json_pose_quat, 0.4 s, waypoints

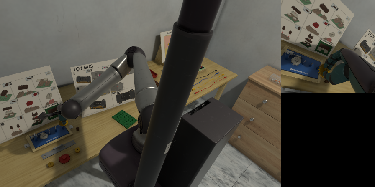R 492 149 879, 12 0 -99, 97 -22 12, 9, tips 14 34 124, 23 58 125, 6 58 125, -10 43 56, -22 42 51. Base. Camera -192 380 1621, 53 -59 -61, -66 -74 14
{"arm": {"position": [0.492, 0.149, 0.879], "rotation": [0.037, 0.780, 0.623, 0.048], "gripper": 0.009, "thumb": [0.014, 0.034, 0.124], "index": [0.023, 0.058, 0.125], "middle": [0.006, 0.058, 0.125], "ring": [-0.010, 0.043, 0.056], "little": [-0.022, 0.042, 0.051]}, "base": [0.000, 0.000, 0.000]}

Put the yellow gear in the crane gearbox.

{"arm": {"position": [0.530, 0.213, 0.858], "rotation": [-0.001, 0.708, 0.706, 0.001], "gripper": 0.000, "thumb": [0.017, 0.049, 0.119], "index": [0.022, 0.050, 0.122], "middle": [0.006, 0.053, 0.122], "ring": [-0.011, 0.042, 0.056]}}
